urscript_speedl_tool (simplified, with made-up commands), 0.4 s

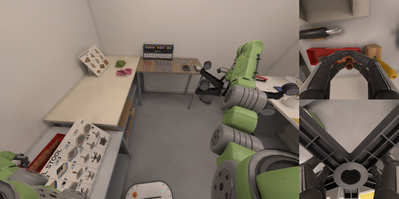R 491 434 516, 0 100 0, 43 0 90, 118, tips 17 -64 145, 18 70 144, -18 45 146, -18 -40 146. L -687 633 112, -1 100 0, -22 0 -98, 0, tips 18 6 146, 18 -7 146, -18 -16 146, -18 18 146. Base. Camera 1538, 0 71 70, 100 0 0

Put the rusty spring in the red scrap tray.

right: speedl(in_tool([0.000, 0.000, 0.000, 0.00, 0.00, 0.00]), a=5)
right: rq_move(46)
right: set_thumb([0.000, 0.000, 0.000])
right: set_index([0.000, 0.000, 0.000])
right: set_middle([0.000, 0.000, 0.000])
right: set_ring([0.000, 0.000, 0.000])
left: speedl(in_tool([-0.001, 0.000, 0.001, 0.00, 0.00, 0.00]), a=5)
left: rq_move(255)
left: set_thumb([0.000, 0.000, 0.000])
left: set_index([0.000, 0.000, 0.000])
left: set_middle([0.000, 0.000, 0.000])
left: set_ring([0.000, 0.000, 0.000])
set_base([0.165, -0.026, 0.000])
